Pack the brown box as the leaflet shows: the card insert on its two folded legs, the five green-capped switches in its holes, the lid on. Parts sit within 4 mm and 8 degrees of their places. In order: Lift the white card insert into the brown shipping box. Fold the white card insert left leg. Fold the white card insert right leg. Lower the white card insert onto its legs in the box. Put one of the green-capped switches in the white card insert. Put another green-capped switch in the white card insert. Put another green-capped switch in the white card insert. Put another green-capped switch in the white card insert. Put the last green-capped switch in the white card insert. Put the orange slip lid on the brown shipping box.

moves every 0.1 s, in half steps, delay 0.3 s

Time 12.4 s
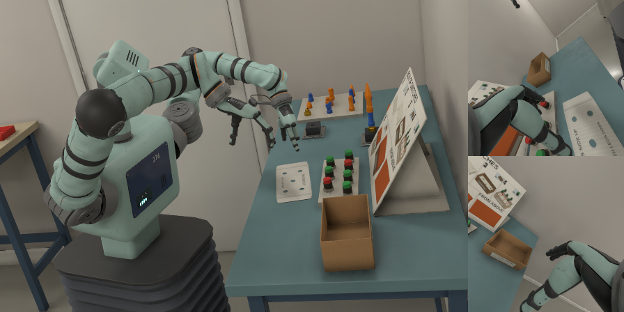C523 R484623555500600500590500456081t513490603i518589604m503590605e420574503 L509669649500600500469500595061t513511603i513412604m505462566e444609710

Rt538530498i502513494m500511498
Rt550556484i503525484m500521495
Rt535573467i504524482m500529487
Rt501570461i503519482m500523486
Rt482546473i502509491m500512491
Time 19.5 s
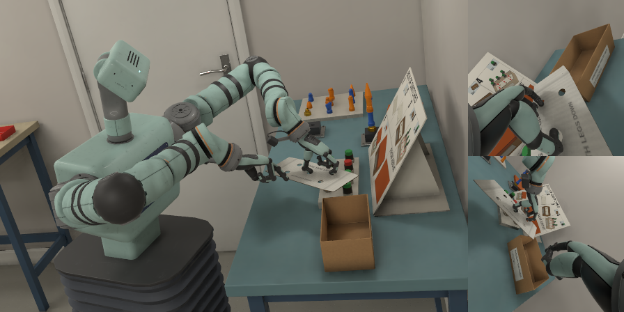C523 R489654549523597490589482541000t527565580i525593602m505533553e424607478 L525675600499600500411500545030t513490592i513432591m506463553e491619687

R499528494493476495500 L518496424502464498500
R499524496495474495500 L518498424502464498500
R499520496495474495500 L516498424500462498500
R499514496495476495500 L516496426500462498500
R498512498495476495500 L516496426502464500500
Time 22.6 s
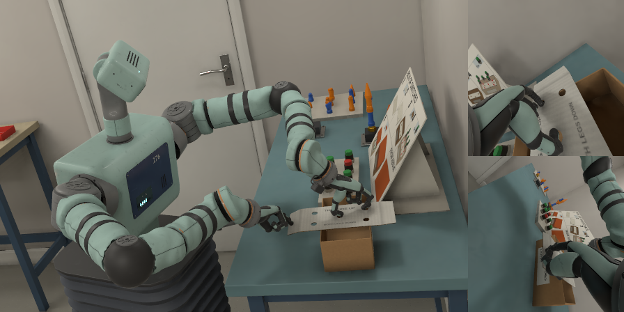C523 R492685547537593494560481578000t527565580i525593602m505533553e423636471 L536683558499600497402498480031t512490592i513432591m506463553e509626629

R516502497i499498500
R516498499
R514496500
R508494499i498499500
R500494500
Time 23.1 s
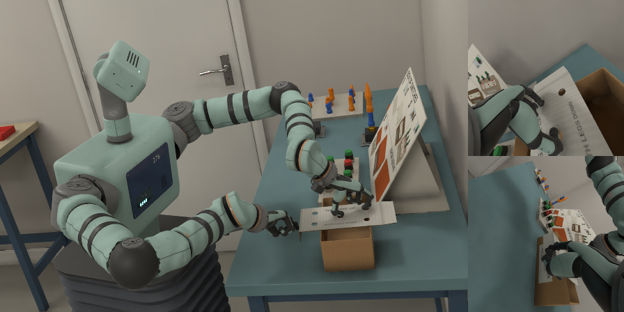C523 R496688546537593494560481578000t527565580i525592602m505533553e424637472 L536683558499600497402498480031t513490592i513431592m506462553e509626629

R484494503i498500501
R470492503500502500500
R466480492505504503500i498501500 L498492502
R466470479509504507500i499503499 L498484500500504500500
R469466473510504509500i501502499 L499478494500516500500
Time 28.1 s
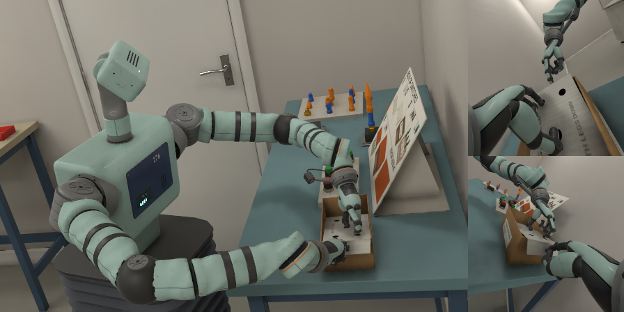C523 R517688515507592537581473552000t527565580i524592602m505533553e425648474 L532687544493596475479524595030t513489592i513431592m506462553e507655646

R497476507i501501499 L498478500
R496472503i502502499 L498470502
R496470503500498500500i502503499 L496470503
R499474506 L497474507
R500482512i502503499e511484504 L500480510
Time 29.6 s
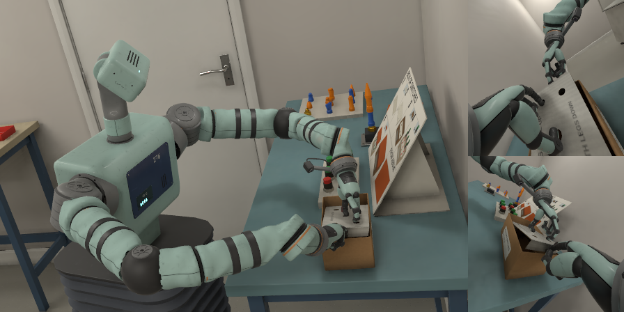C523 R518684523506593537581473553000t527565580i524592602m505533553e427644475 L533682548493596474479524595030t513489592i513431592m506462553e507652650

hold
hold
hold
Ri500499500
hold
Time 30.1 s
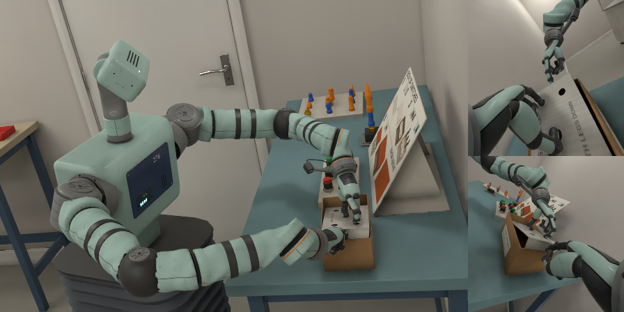C523 R518684519506593537580473553000t527565580i525593601m505533553e426644474 L533682548493596474479524595030t513489592i513431592m506462553e507653650

L496496501
hold
hold
R495474485496512503500 L494502501504500497500
R490452465491524506500 L490510502509500494500
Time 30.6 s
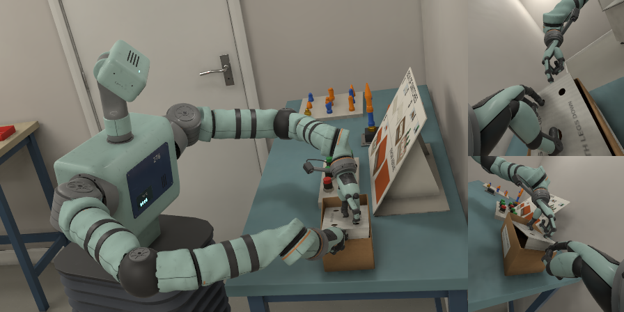C523 R518684519506593537581473553000t527565580i524592602m505533553e426644474 L533682548493596474479524595030t513489592i513431592m506462553e507653650

R477448459491528508500 L490516502513500496500
R462452458491528508500 L494522501516500497500
R446458456491528508500 L498526500516500497500
R432464457491528508500e433430475 L498524500518498497500
R424466456491528508500 L498524500518500497500
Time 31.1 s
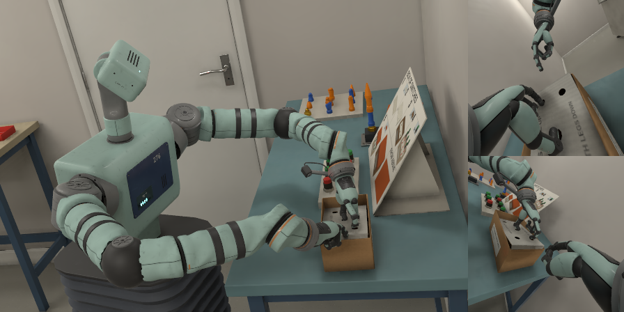C523 R515675512508595531590480539000t527565580i524592602m505533553e421635470 L532686549496598482480517596030t513489592i513431592m506462553e507652649

R421466454489528508500 L498522500513500496500
R421466454489528510500 L498518500512500496500
R419466455491526510500 L498516500510500498500
R419466455491526510500 L498512500
R426470458491526510500 L498510502
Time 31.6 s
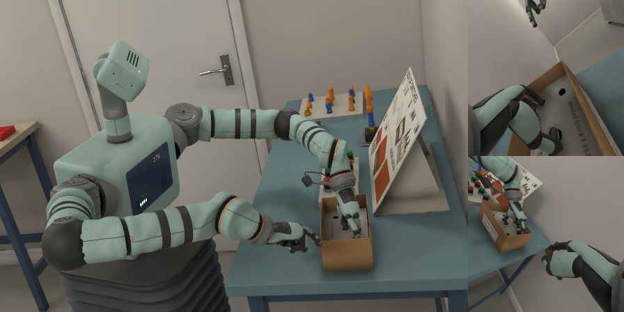C523 R496666499509598520598488514000t527565580i524592602m505533553e402617464 L532693549499600496480503598030t513489592i513431592m506462553e508651644

R455480475493516505500 L498506502
L498500502
hold
R500498502500500502500
Lt501493499i500510498
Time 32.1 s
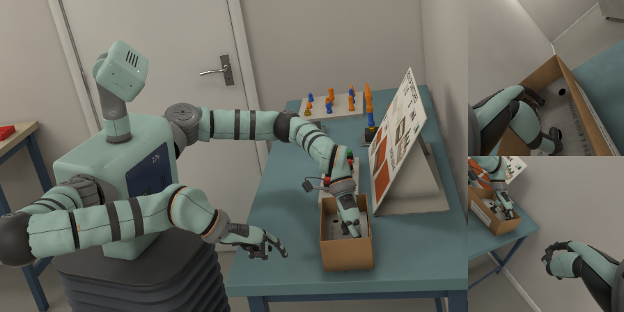C523 R479660488507599512600493495000t527565580i524592602m505533553e382610463 L532696549499600500480500598030t513489592i513431592m506462553e508652642

Lt501494499i500509498
Lt500497499i500504499
Lt500499500i501499500
Lt500501500i501498502
Lt499502500i501497503
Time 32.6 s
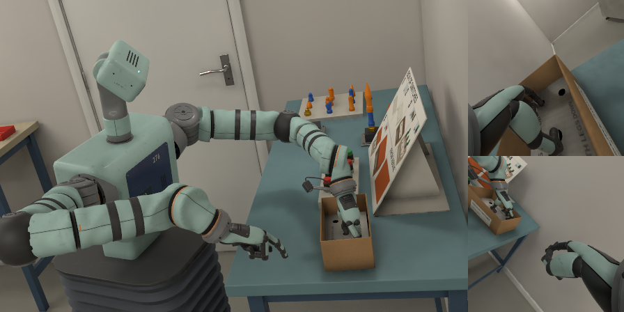C523 R479660488506599512600494495000t527565580i524592602m505533553e382610463 L532696549499600500480500598031t513490592i513432592m506462553e508652642

Li500498503
R496496501 Lt500502501i500499502
R474488488496508503500 L498492502
R442474469493520505500 L498484502
R424466456491526506500 L496466503t500501501i500500499m500501502
R419466455491528508500 L496448501i500501498m500500505e506468497
R419466455491530510500 L498436500m500500505
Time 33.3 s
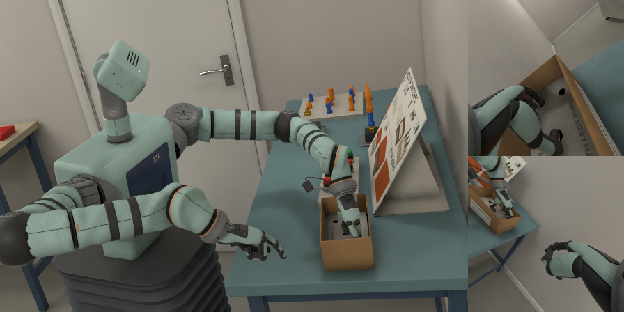C523 R477659487506599511600495492000t527565580i524592602m505533553e380609463 L532696549499600500480500598034t513492592i513428596m506462553e508652642

R423468454491528510500 L500430502i499500499m500500505
R446478467493520507500 L500426502m499500504
R478488488 L498424502m499501504
L498446502
hold
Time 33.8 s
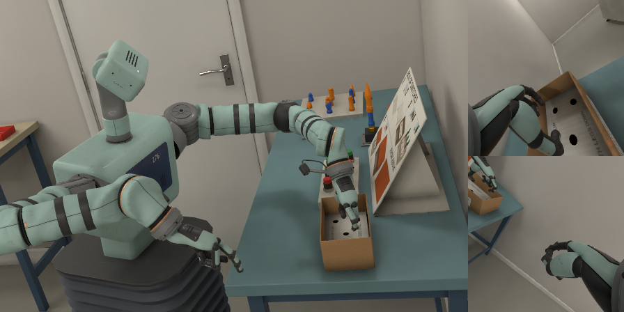C523 R456651474501600502594499467000t527565580i524592602m505533553e360608467 L532682549499600499480500598034t513493593i513429594m506463558e509643642

hold
L498496502
hold
hold
hold
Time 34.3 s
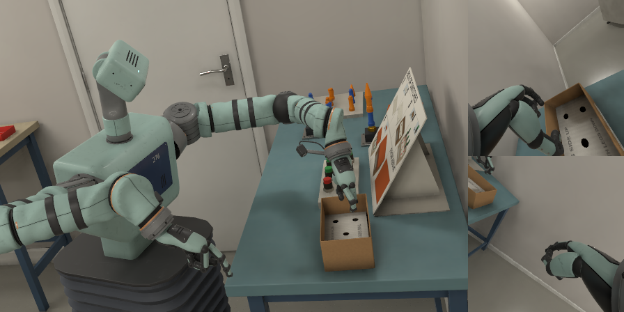C523 R453650472500600500593500463000t527565580i524592602m505533553e358609467 L532672549499600500480500598034t513493593i513429594m505464562e510637642

R499496504 L499498504
hold
hold
hold
Lt500501501i500498502m500500502
Lt501504506i501494507m500498513
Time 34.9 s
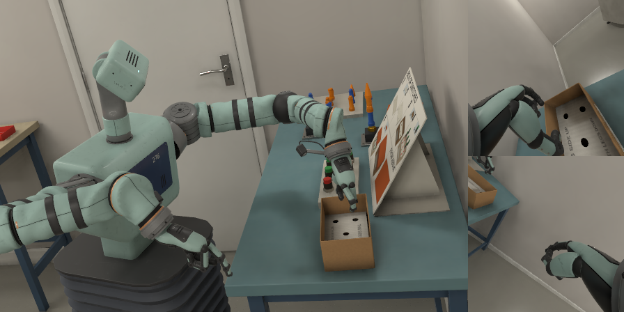C523 R453650472500600500593500463000t527565580i524592602m505533553e358609467 L532672549499600500480500598034t513493593i513429594m505464562e510637642

R498496502 Lt502510510i503488510m499487531
Lt500515508i504488508m498460539
Lt500513504i504491503m499451528
Lt499507500m500465511
Li502498500m500481501
Li501499500m500492500
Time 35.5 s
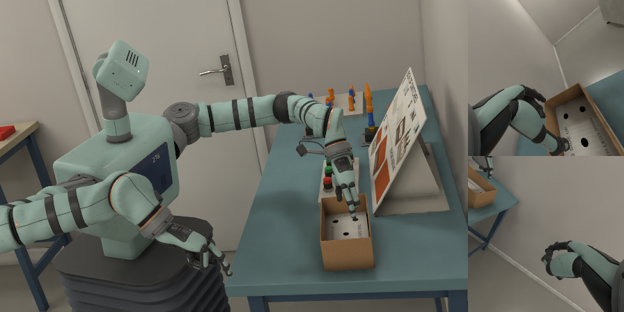C523 R453650472500600500593500463000t527565580i524592602m505533553e358609467 L532672549499600500480500598066t514506603i516414604m503440601e510637642

Lm500495500
Rt500499501 Lt500501500
Rt499489512i498500501m500499509
Rt496465525i496499502m500507532
Rt491443524i494497502m499531547
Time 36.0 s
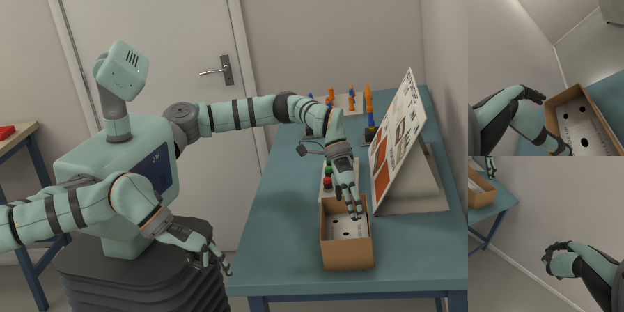C523 R453650472500600500593500463000t527565580i524592602m505533553e358609467 L532672549499600500480500598081t513510603i518411604m503411606e510637642

Rt489440513m501550540
Rt489454500m500548520
Rm498530504
Rm499514499
hold
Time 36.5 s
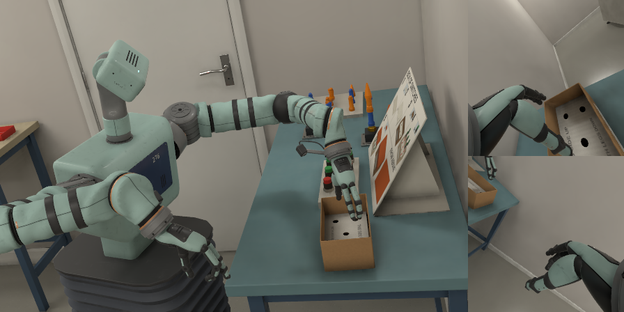C523 R453650472500600500593500463060t518507607i518590604m505569605e358609467 L532672549499600500480500598081t513511603i518411604m503410606e510637642

hold
L505500544500488500500t500495501i500505501m500505500
L512504583500474500500t500489501i500511501m500511500
L513504599500470500500t500488501i500512501m500511500
L513504601500470500500t499488500i500511500m500511500
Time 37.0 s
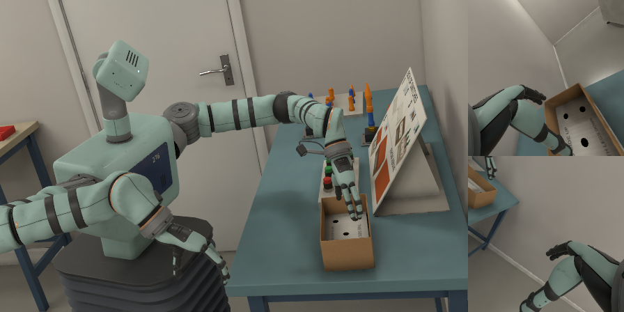C523 R453650472500600500593500463081t513490603i518589604m504590605e358609467 L532672550499600500478500598081t513510603i518411604m503411606e510637642

L515506601500470500500t499488500i500511500m500511500
L514506597502472500500t500488500i500510500m500512500
L514506597502472502500t500489500i500510500m500512500
L514506597502470502500t501491499i500504499m500503499
L513506601502470500500t500501500i500502500m500502500
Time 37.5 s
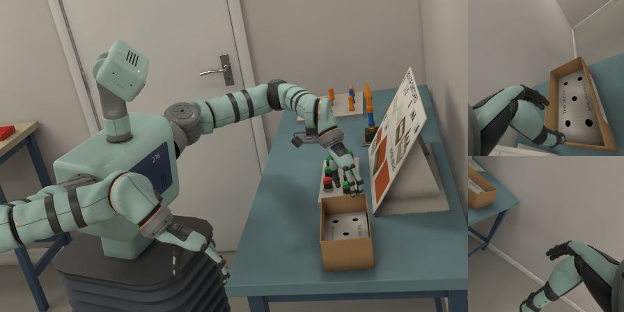C523 R453650472500600500593500463081t513490603i518589604m504590605e358609467 L536674576500600499452501588051t512492605i518430606m503428606e505635666

L514508605502470500500t500499500i500502500m500503500
L512512593500472500500t500490498i500509499m500505499
L508520572500472500500t500499500i500502500m500502500
L505530542502470500500t500494499i500504499m500503499
L503536518502472500500t500504501i500497501m500500501
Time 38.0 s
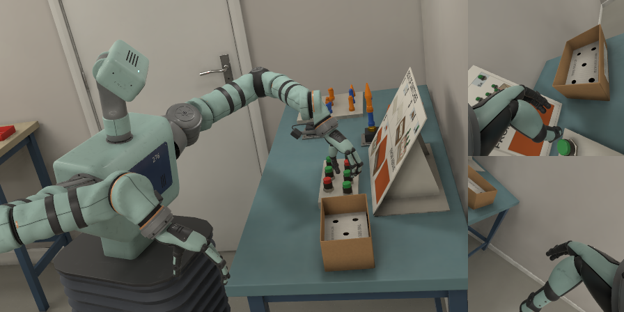C523 R453650472500600500593500464081t513490603i518589604m504590605e358609467 L540677604500600499429500571035t513485604i518437605m503437605e494629686

L501524504500484500500i500497500
Lm500499500
Li500499500
hold
hold
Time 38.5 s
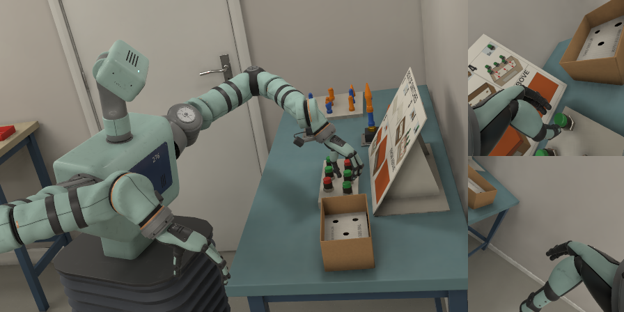C523 R453650472500600500593501463081t513490603i518589604m504590605e358609467 L542684612500600499416500554031t513482604i518439605m503439606e490628691

hold
L496514499t500496500i500503500m500502500
L493528497t500494500i500505500m500504500
L493524497i500505500m500504500
L496514501t500495500i500505500m500504500
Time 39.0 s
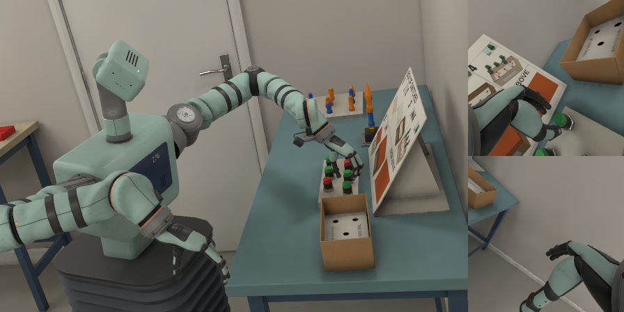C523 R453650472500600500593500463081t513490603i518589604m504590605e358609467 L542684612500600499416501554032t513483605i518439605m503439605e490628691

L498506500t500496500i500505500m500504500
Lt500496500m500504500
Lt500501500i500500499m500504501
Lm500504500
Lt500496499i500504499m500500499
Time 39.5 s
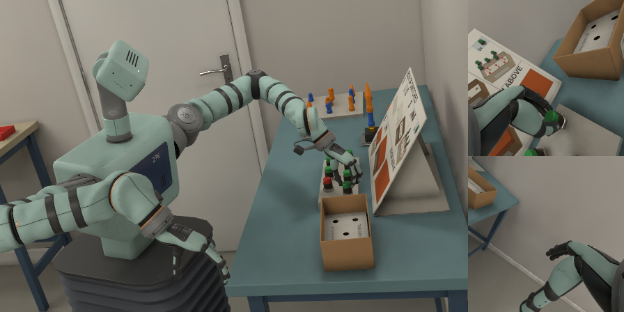C523 R453650472500600500593500463081t513490603i518589604m504590605e358609467 L541690611500600499416501554019t513477605i518445606m503445605e490631690

L498494502t500490498i500506499m500500499
L498484502t500491498
L498470500
L498438500502506500500m500502499
L498412498502512500500t501493498i499506499
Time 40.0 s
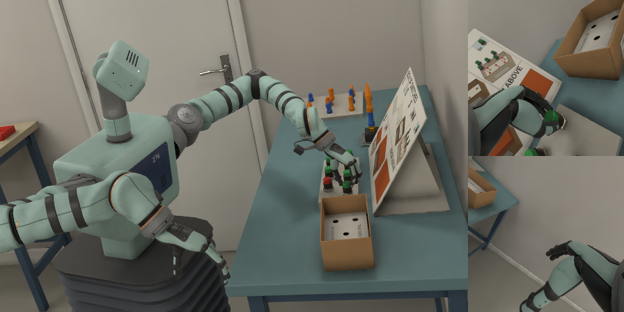C523 R453650472500600500593500463081t513490603i518589604m504590605e358609467 L541689611500600499416500554017t512476605i518446605m503446605e490631690

L493414483500514500500t502493498m500503499
L488432465500516500500t502492498i499507498
L482456440500516500500
L477476421500516502500e542508448
L473490409498514502500
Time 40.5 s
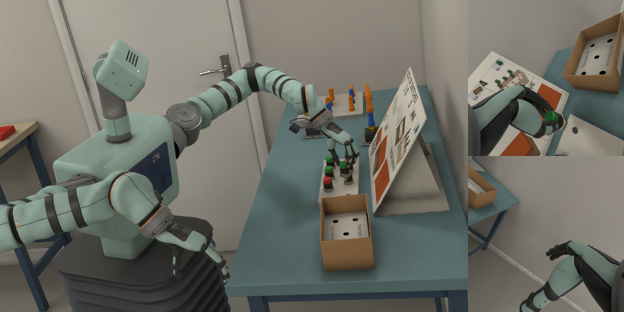C523 R453650472500600500593500463081t513490603i518589604m504590605e358609467 L540672608500600500421500561017t513475604i518446606m503446605e489625690

L470494404498514500500
L469496402500516498500
L470496404500516498500
L470496404498516500500
L470496404498516500500
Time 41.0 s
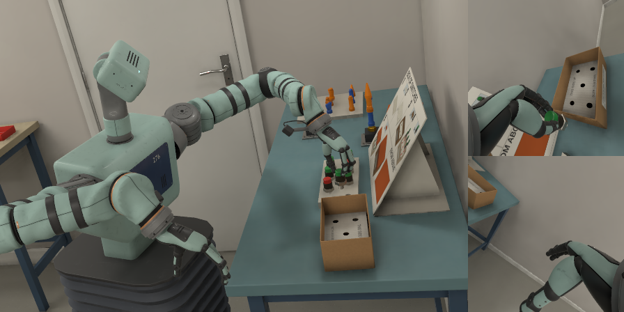C523 R453650472500600500593500463081t513490603i518589604m504590605e358609467 L534667585500600500431499572016t513475604i518447605m503447605e500627676

L470498404498514498500
L470496404498514498500
L470496406498516500500
L473498413500514500500
L483496448500508498500
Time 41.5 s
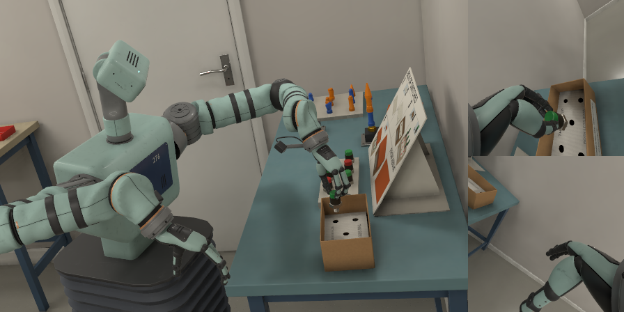C523 R453650472500600500593500463081t513490603i518589604m504590605e358609467 L526667557500600500442500582016t513475604i518447605m503447605e509631653

L493496485
hold
hold
L501496504498500500500
hold
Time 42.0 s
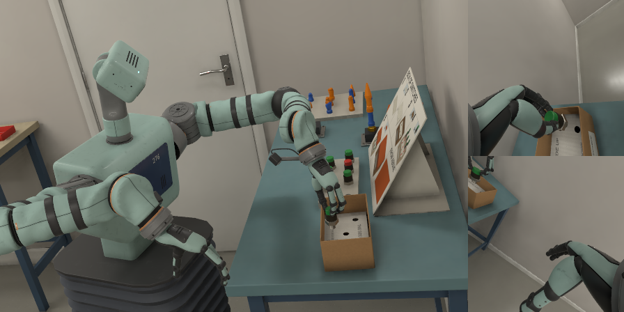C523 R453650472500600500593500463081t513490603i518589604m504590605e358609467 L521667542500600501449499586016t513475604i518447605m503447605e510632636

hold
L498524502498498498500
L499550504496498499500
L499550504
L499538504498500500500
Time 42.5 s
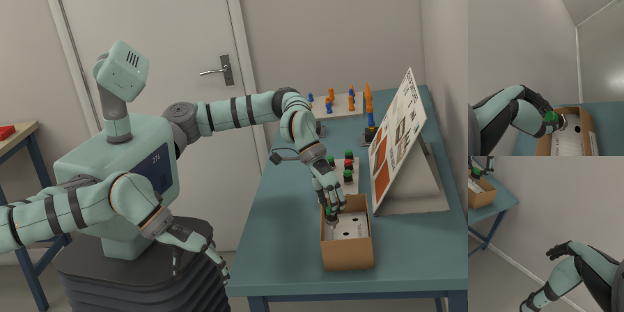C523 R453650472500600500593500463081t513490603i518589604m504590605e358609467 L522668542500600500449500586016t513475604i518447605m503447605e510633636

L498524502t500492498
L498512502
L498504502
hold
hold
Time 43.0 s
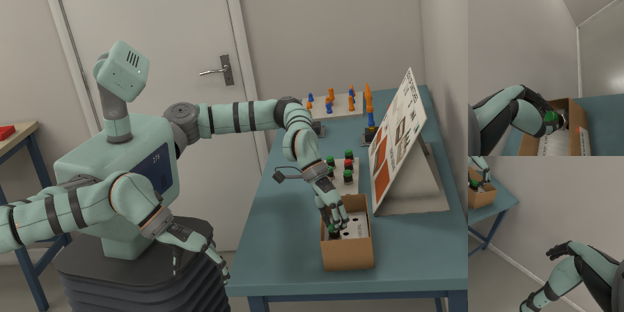C523 R453650472500600500593500463081t513490603i518589604m504590605e358609467 L522680542500600498449502586016t513475604i518447605m503447605e510640638

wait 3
L498500502
L498506502
L498512502
L498516502
L498516502
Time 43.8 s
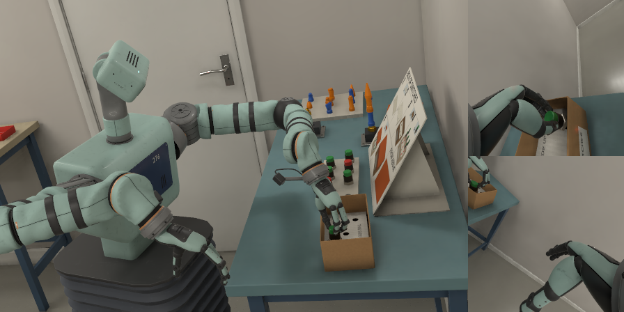C523 R453650472500600500593500463081t513490603i518589604m504590605e358609467 L522681542500600498449502586016t513475604i518447605m503447605e509641638

L499512504
L499506504
hold
hold
hold
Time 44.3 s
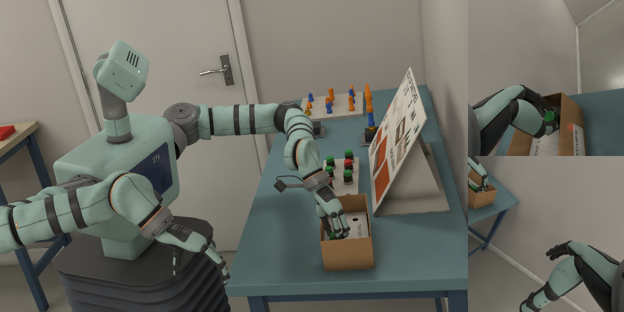C523 R453650472500600500593500463081t513490603i518589604m504590605e358609467 L522685542500600498449502586016t513475604i518447605m503447605e509644638

hold
Lt501493498m500501499
Lt500497500i500503500m500501500
Lt500501500i500499500m500499500
Lt500501500i500499500m500499500
Lt500501500i500498500m500498500
Lt500502500i500498500m500497500
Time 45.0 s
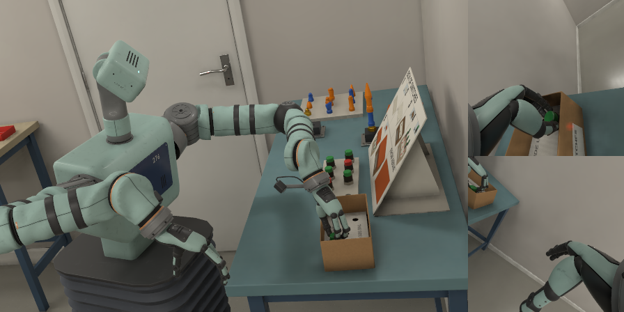C523 R453650472500600500593500463081t513490603i518589604m504590605e358609467 L522686542500600498449502586017t512476605i518446606m503446605e509644638

Lt500504500i500495500m500495500
Lt500506500i500494500m500494500
hold
hold
hold
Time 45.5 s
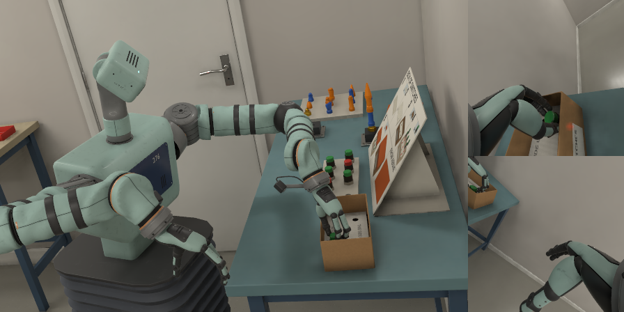C523 R453650472500600500593500463081t513490603i518589604m504590605e358609467 L522686542500600498449502586026t512480605i518442606m503442605e509644638

Lt501500500
L498496502
L498494502
L500488502
L500466502502494500500
L499440504502488500500
L501438516500488500500
L506450534500486500500
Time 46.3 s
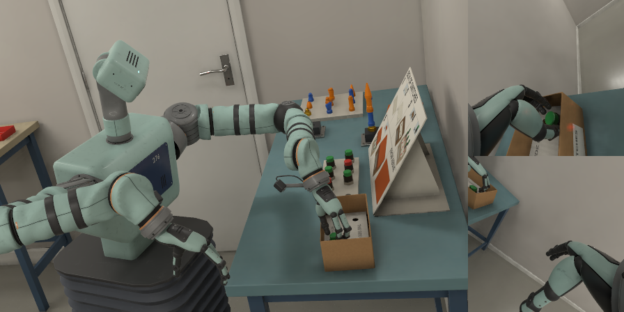C523 R453650472500600500593500463081t513490603i518589604m504590605e358609467 L522685542500600498449502586032t513483605i518438606m503438605e509643638

L514470559500486500500
L522490580500486500500
L523502591500486500500
L524504595502486502500
L524502595502486502500
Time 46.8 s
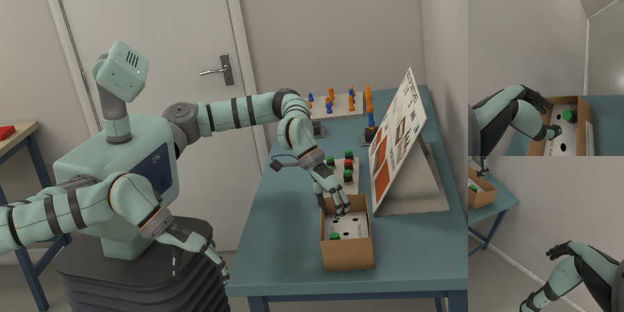C523 R453650472500600500593500463081t513490603i518589604m504590605e358609467 L523672549501600499438502579032t513483605i518438606m503438605e510635643

L524504595500486500500
L524504595500486500500
L524502593502486502500
L524504593502486502500
L524504593502486500500
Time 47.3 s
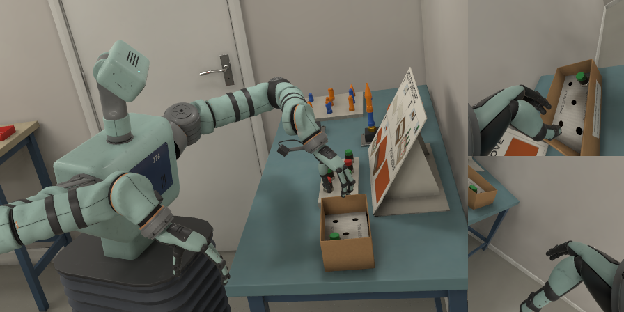C523 R453650472500600500593500463081t513490603i518589604m504590605e358609467 L531674575501600499428502570032t513483605i518438606m503438605e505633666

L524502593502486500500
L524502595500486502500
L525504599500486502500
L525504601502484500500
L523508591502484500500
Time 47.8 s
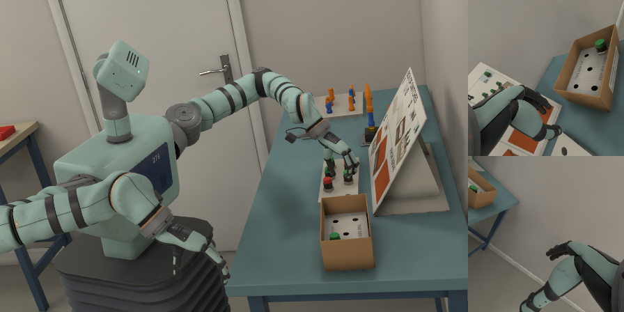C523 R453650472500600500593500463081t513490603i518589604m504590605e358609467 L537675600501600499420501559032t513483605i518438606m503438605e494628685

L519516574500486500500
L512528547500486500500
L506536521502486500500
L501526506502490500500
hold
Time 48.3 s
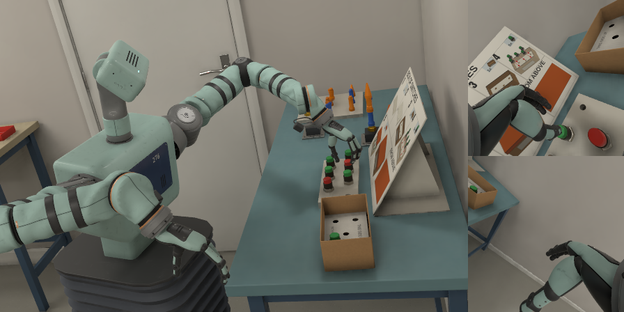C523 R453650472500600500593500463081t513490603i518589604m504590605e358609467 L544678625500600499412500548032t513483605i518438606m503438605e482621697

L496498501
hold
hold
hold
L498514498t500496500i500505500m501503500
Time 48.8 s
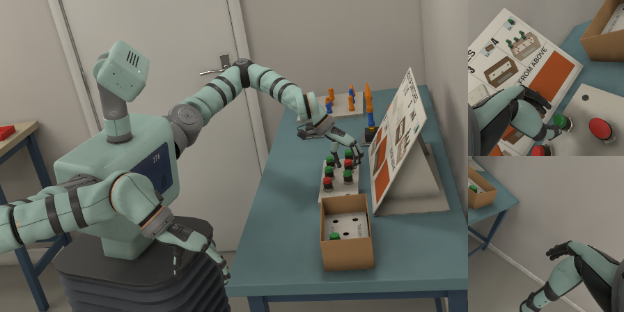C523 R453650472500600500593500463081t513490603i518589604m504590605e358609467 L545684628500600500409500541032t513483605i518438606m503438605e482622697

L496530499t500494500i500506500m501505500
L496526501t500494500i500506500
L496514501t500495500i500507500m500505500
L498504500t500495500i500507500m500505500
Lt500500499i500501499m500505500
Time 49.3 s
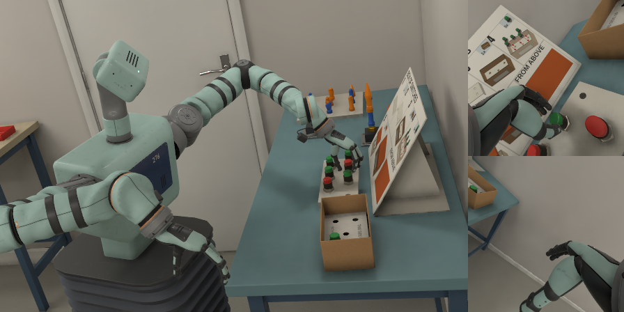C523 R453650472500600500593500463081t513490603i518589604m504590605e358609467 L545688628500600500409500541026t513480605i518442606m504441605e483624697

Lm500505500
Lt500497499i499504499m499500500
Lt500492499i499507499
L498494500t500491499i499507499m500500499
L496486503t500493499
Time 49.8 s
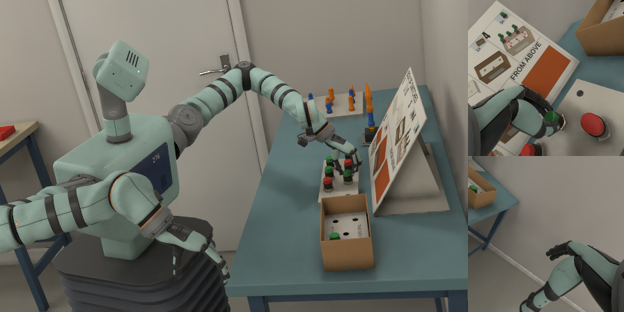C523 R453650472500600500593500463081t513490603i518589604m504590605e358609467 L545690628500600500409500541019t513478604i518446605m504447605e483625697

L498470502500502500500t501494499
L498438500500510500500
L497414496500518500500t501493498
L493416485500522500500t501491498i500507498m500502500
L487430470500522500500
